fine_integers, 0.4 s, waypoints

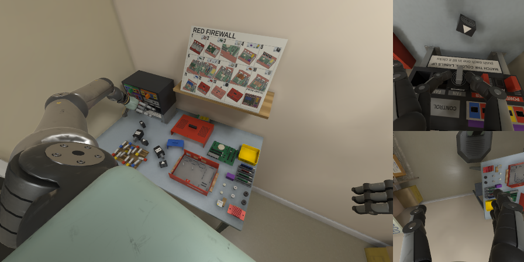R 385 -270 1329, -1 0 -100, 0 100 0, 126, tips 0 -75 145, 23 74 147, 0 74 147, -23 74 147. L 528 766 1003, 53 2 -85, -11 99 -4, 25, tips 0 22 145, 23 -102 130, 0 -21 146, -23 -101 130. Base. Camera 120 45 1653, 53 36 -77, 56 -83 0
38505,-27045,132864,-3,-31356,7,12610,0,-7532,14509,2303,7365,14673,0,7365,14673,-2303,7365,14673,52845,76648,100319,-1527,25806,-121,2517,0,2237,14460,2303,-10210,12969,0,-2050,14625,-2303,-10123,13029,0,0,0

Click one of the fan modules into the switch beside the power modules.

38327,-27010,132936,-3,-31370,4,12610,0,-7528,14510,2303,7360,14675,0,7360,14675,-2303,7360,14675,50674,74396,100345,-146,25859,21,2556,0,2202,14468,2303,-10324,12816,0,-2087,14625,-2303,-10191,12970,-4,9,-3
